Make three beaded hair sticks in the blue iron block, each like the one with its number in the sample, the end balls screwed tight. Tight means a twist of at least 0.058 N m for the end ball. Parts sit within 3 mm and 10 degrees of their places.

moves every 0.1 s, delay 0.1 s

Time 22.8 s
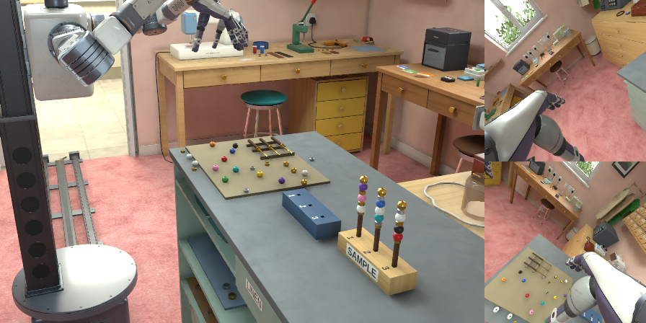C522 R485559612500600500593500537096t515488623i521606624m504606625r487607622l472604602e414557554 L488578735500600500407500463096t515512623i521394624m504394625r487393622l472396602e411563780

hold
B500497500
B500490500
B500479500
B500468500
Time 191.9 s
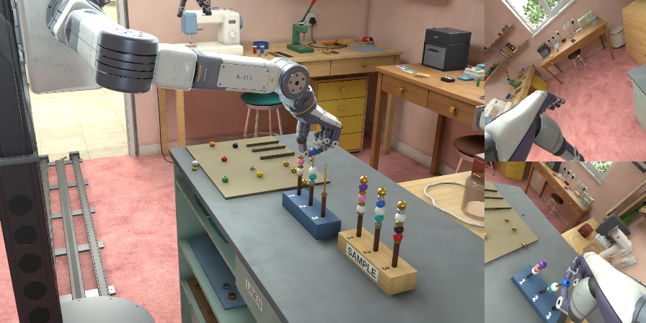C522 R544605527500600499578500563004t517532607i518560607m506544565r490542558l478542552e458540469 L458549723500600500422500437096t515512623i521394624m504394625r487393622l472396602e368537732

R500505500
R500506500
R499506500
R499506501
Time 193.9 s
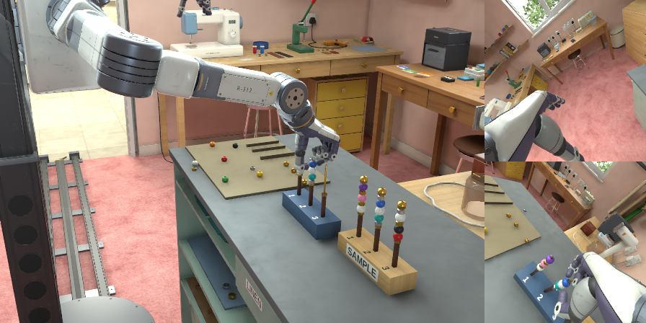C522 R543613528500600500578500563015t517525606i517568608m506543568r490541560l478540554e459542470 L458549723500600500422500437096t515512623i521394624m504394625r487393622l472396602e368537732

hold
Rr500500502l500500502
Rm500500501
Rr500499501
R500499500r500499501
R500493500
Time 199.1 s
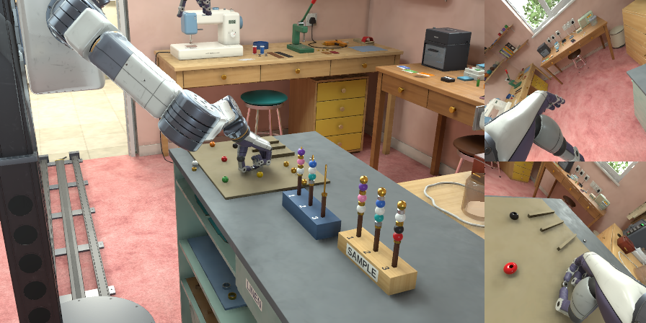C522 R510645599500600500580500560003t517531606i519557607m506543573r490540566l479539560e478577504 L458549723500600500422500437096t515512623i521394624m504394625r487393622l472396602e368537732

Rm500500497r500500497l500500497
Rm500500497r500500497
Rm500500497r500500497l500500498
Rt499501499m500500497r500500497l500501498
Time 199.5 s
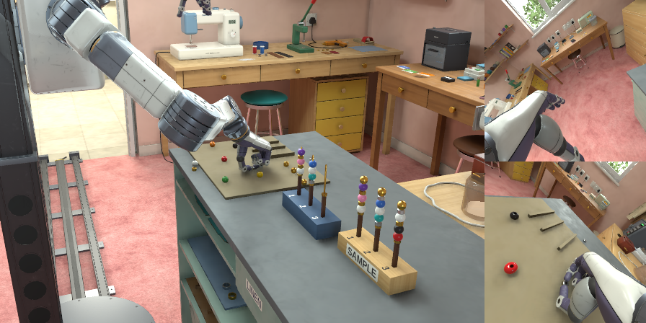C522 R510645599500600500580500560001t518534606i519557607m506544570r490540562l479539556e478577504 L458549723500600500422500437096t515512623i521394624m504394625r487393622l472396602e368537732

R500500500
R500496500m500500497r500501498l500501498
R500490500
R501480500
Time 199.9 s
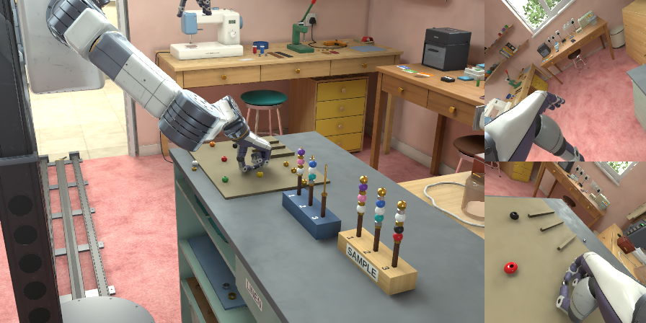C522 R510645599500600500580500560001t518534605i518557607m507544566r490540559l479540554e478577504 L458549723500600500422500437096t515512623i521394624m504394625r487393622l472396602e368537732

R501471497i501496499m500501499r499501499l500501499
R506464485
R512461472
R518462460
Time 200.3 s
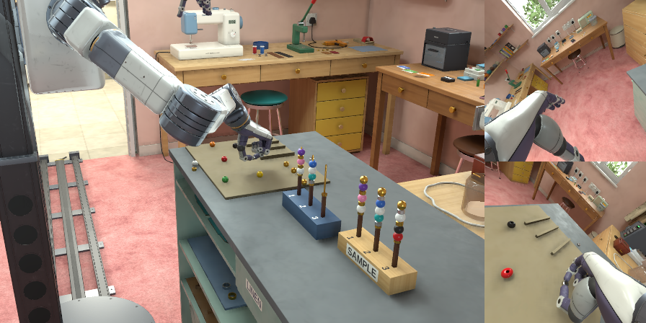C522 R511635597500600500580500560002t518534605i519557608m507544564r490541558l478541552e479573501 L458549723500600500422500437096t515512623i521394624m504394625r487393622l472396602e368537732

R520463455e489461464
R521465453500499500500
R520466453
R521466453
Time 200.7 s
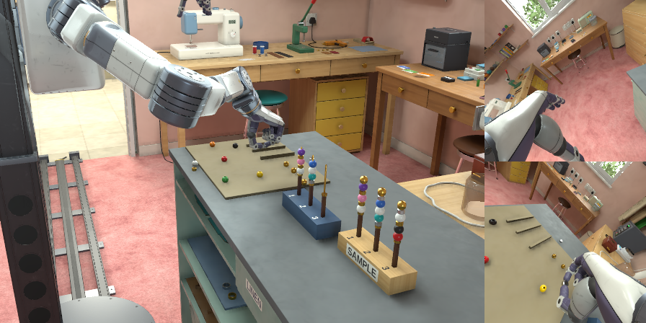C522 R517622584501600500580500560002t518534606i519557608m507545564r490541558l478542552e475559488 L458549723500600500422500437096t515512623i521394624m504394625r487393622l472396602e368537732

R521466453500499501500
R521466453t499501500i500496497r500501499
R521466452500499500500
R522468451
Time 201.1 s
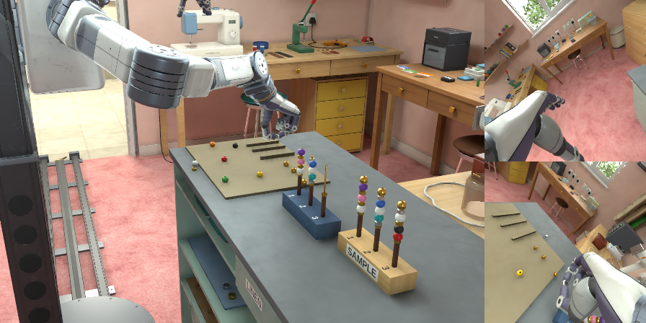C522 R526608564500600500579500561002t518534606i519557608m507545564r490542558l478542552e468548477 L458549723500600500422500437096t515512623i521394624m504394625r487393622l472396602e368537732

R522470450500499500500
R523477449
R523483448
R522492451500499500500
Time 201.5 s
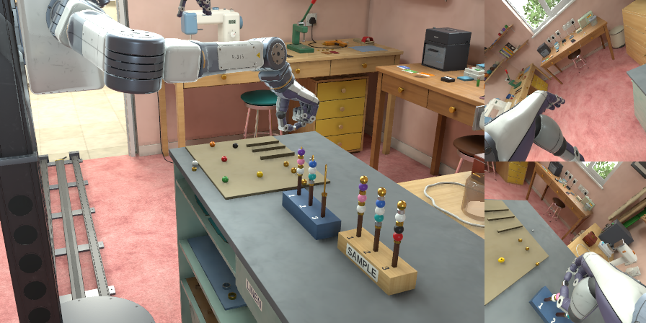C522 R535597546500600500578500562002t517534606i518557607m507545564r490542557l478542552e460541471 L458549723500600500422500437096t515512623i521394624m504394625r487393622l472396602e368537732

R519501458
R513510470
R508516482
R503518493
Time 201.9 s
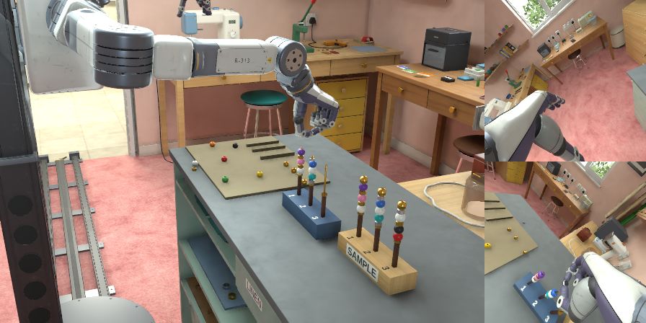C522 R543596529500600500578500563002t517534606i518557607m507545564r490542557l478542552e457539469 L458549723500600500422500437096t515512623i521394624m504394625r487393622l472396602e368537732

R501516498
R500510500
hold
hold
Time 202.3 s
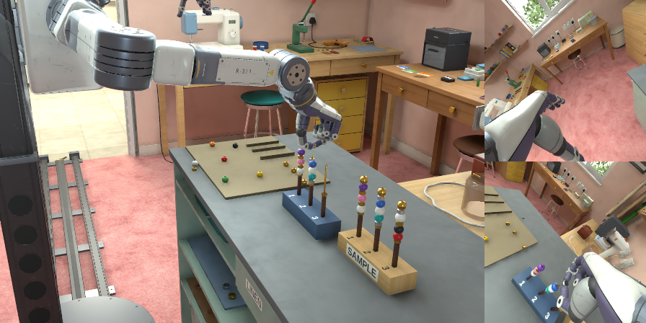C522 R544601528500600500578500563002t517534606i518557607m507545564r490542557l478542552e457540469 L458549723500600500422500437096t515512623i521394624m504394625r487393622l472396602e368537732

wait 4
R500501500
R501502501
R501504501
R502506501
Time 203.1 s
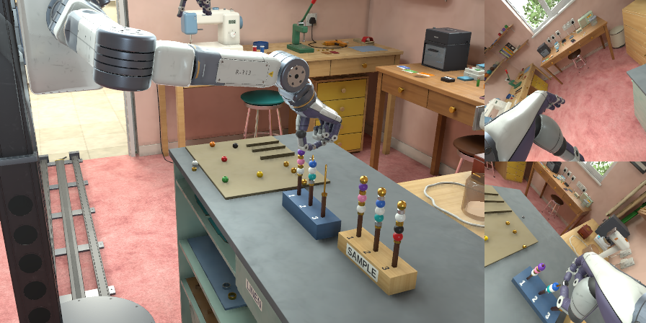C522 R543602527500600500578500563002t517534606i518557607m507545564r490542557l478542552e457540469 L458549723500600500422500437096t515512623i521394624m504394625r487393622l472396602e368537732

R501506501
R501506501
R501505500
R500505500
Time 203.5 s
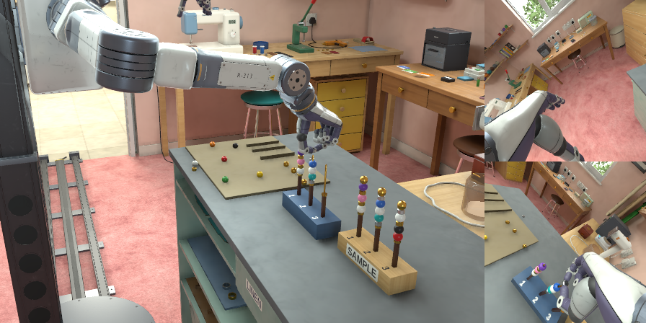C522 R544604528500600500578500563002t517534606i518557607m507545564r490542557l478542552e458540469 L458549723500600500422500437096t515512623i521394624m504394625r487393622l472396602e368537732

R500503500
R500503501
R500503500
R500504500
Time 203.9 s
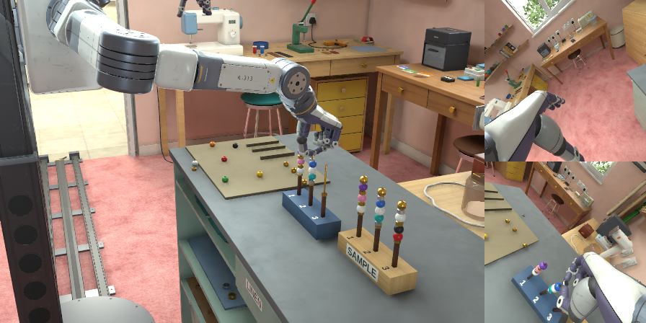C522 R544606528500600500578500563002t517534606i518557607m507545564r490542557l478542552e458541470 L458549723500600500422500437096t515512623i521394624m504394625r487393622l472396602e368537732

R500505500
R500506500
R500506500
R500505500
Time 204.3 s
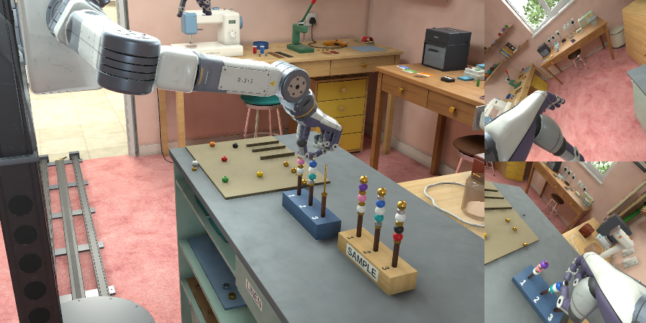C522 R544607528500600500578500563002t517534606i518557607m507545564r490542557l478542552e458541470 L458549723500600500422500437096t515512623i521394624m504394625r487393622l472396602e368537732

R500504501i501498499
Rt501500500i500499500
Rt500498500i500502500
Rt500495500i499504499
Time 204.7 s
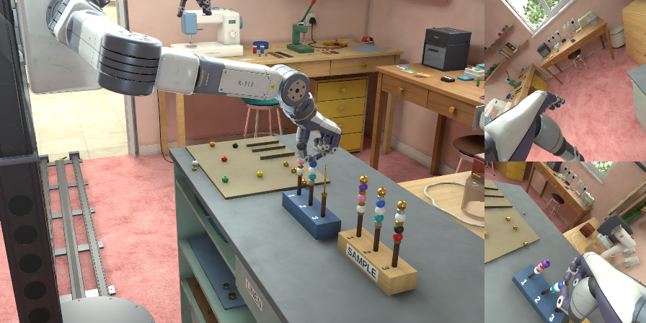C522 R544609528500600500578500563002t517534606i519558608m507545564r490542557l478542552e459542470 L458549723500600500422500437096t515512623i521394624m504394625r487393622l472396602e368537732

Rt499492500i499509499m500499502r500500502l500500502
Rt500494500i499508500m500499506l500498504
Rt500498500i499505501m500499507r500498506l500499503
Ri500501501m500500506r500499504l501498504
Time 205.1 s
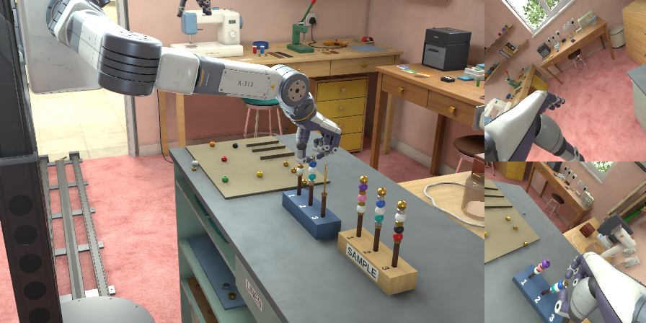C522 R544609528500600500578500563013t517526606i518566607m507544567r490542559l478541554e459542470 L458549723500600500422500437096t515512623i521394624m504394625r487393622l472396602e368537732

Rm500500504r500501504
Rt500501500r500500502l501499503
Rm500500502r500500502
hold
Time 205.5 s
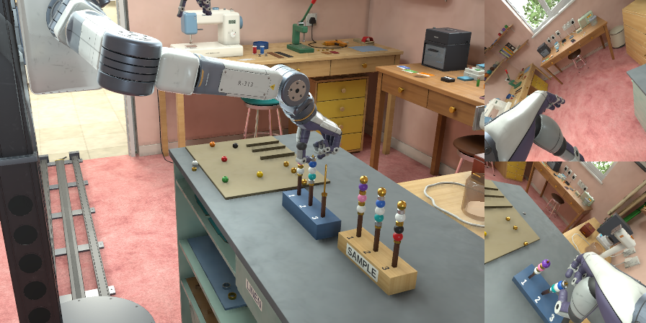C522 R544609528500600500578500563013t517527606i517567608m507543573r490541564l479539558e459542470 L458549723500600500422500437096t515512623i521394624m504394625r487393622l472396602e368537732

Rr500499501l500500501
R500499500r500499501
R500494500
R499486500t500498500i500501500r500500501
R498472502
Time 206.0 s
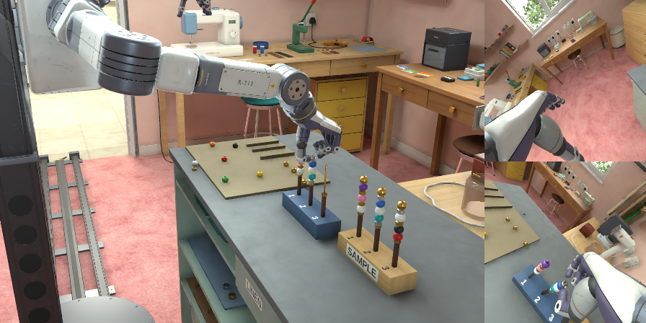C522 R544608528500600500578500563012t517527606i518567608m507543574r490540566l478539560e458542470 L458549723500600500422500437096t515512623i521394624m504394625r487393622l472396602e368537732

R496465506500501500500
R487477522500504500500
R477499538500506500500
R471516548500507500500
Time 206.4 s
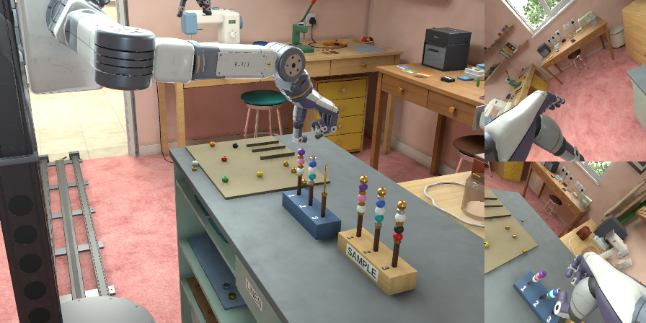C522 R541598533500600500580500560015t517526606i517568608m507543574r490540566l478539560e457539469 L458549723500600500422500437096t515512623i521394624m504394625r487393622l472396602e368537732

R470520550500508500500
R470520551500509500500e516511510
R470520551500509500500
R470519551500508500500
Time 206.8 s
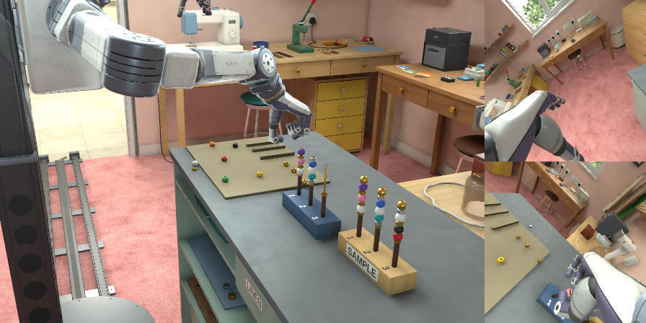C522 R529606551500600500586500552015t517526606i517568608m507543574r490540566l478539560e460542471 L458549723500600500422500437096t515512623i521394624m504394625r487393622l472396602e368537732

R470520550501508501500
R470519550501508501500
R470519550500509500500
R470519550500509500500e529534538
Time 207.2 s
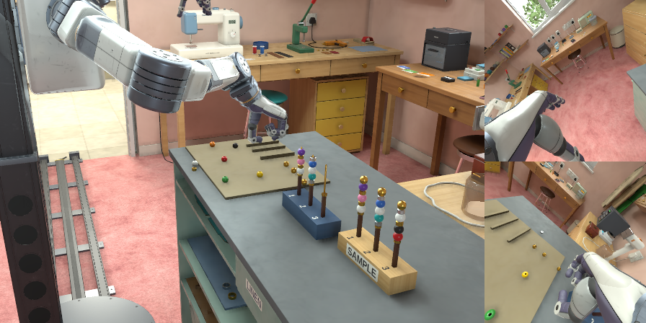C522 R519612568500600500590500544015t517526606i517568608m507543574r490540566l478539560e469551479 L458549723500600500422500437096t515512623i521394624m504394625r487393622l472396602e368537732

R470520551500509500500e528536543
R470519551500508500500e525537548
R469520551500508500500e522539553
R470520550500508500500
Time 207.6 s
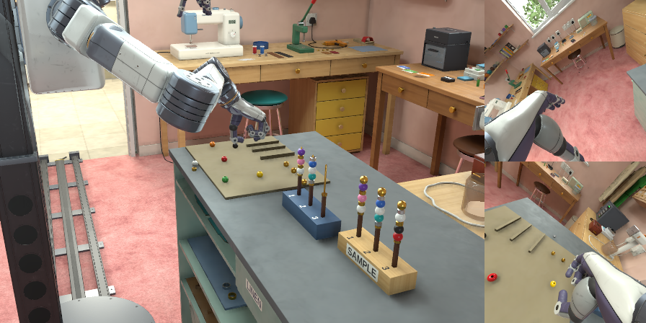C522 R507619587500600500594500533015t517526606i517568608m507543574r490540566l478539560e479565495 L458549723500600500422500437096t515512623i521394624m504394625r487393622l472396602e368537732

R471520549500508500500
R472520547500508500500
R474522542499507500500
R480525532499505500500e498523540
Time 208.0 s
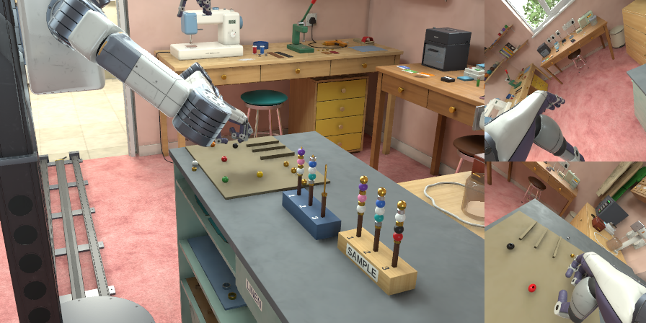C522 R494628607500600500598500521015t517526606i517568608m507543574r490540566l478539560e483579516 L458549723500600500422500437096t515512623i521394624m504394625r487393622l472396602e368537732

R487527521500503500500
R494524510
R497519504500501500500
R499511501
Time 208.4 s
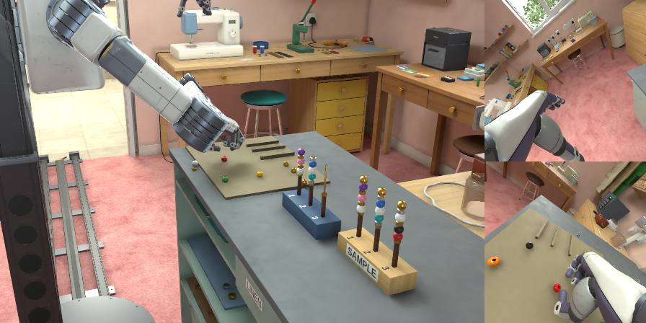C522 R489636614500600500598500518015t517526606i517568608m507543574r490540566l478539560e481587527 L458549723500600500422500437096t515512623i521394624m504394625r487393622l472396602e368537732

hold
hold
hold
hold
R500504499
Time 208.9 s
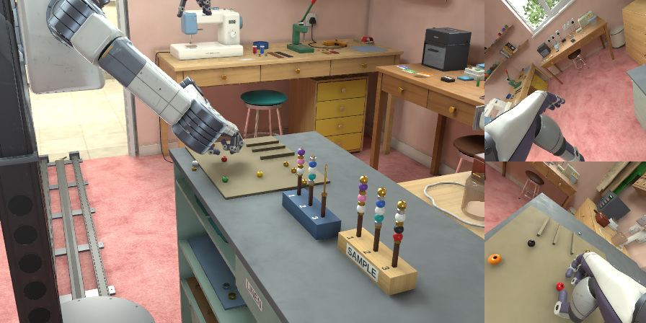C522 R489639614500600499599500517015t517526606i517568608m507543574r490540566l478539560e481588528 L458549723500600500422500437096t515512623i521394624m504394625r487393622l472396602e368537732

R499508499
R499511499
R499511500
R500510500
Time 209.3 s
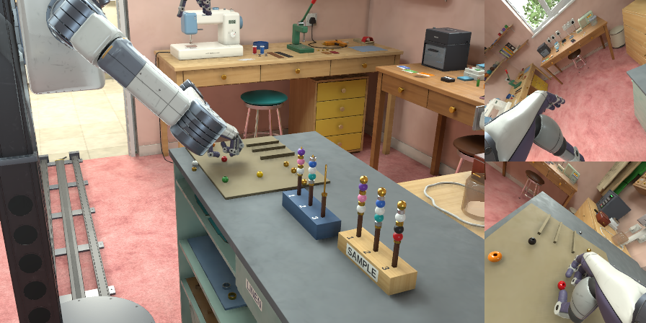C522 R489641614500600500599500517015t517526606i517568608m507543574r490540566l478539560e480589528 L458549723500600500422500437096t515512623i521394624m504394625r487393622l472396602e368537732

R500509500
R500506500
R500503500
hold
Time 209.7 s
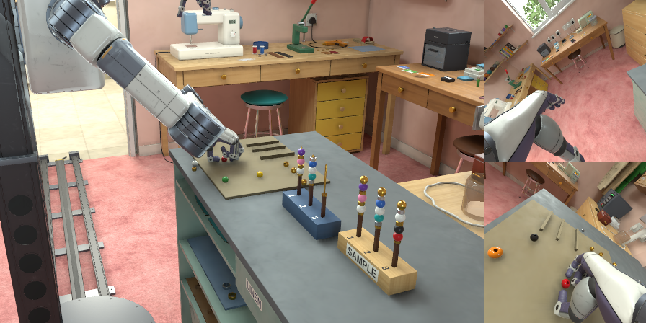C522 R489645614500600500599500517015t517526606i518568608m507543574r490540566l478539560e479590528 L458549723500600500422500437096t515512623i521394624m504394625r487393622l472396602e368537732

Rt500505500i500495500
hold
Ri500495500
Rt500502500i500495500
hold
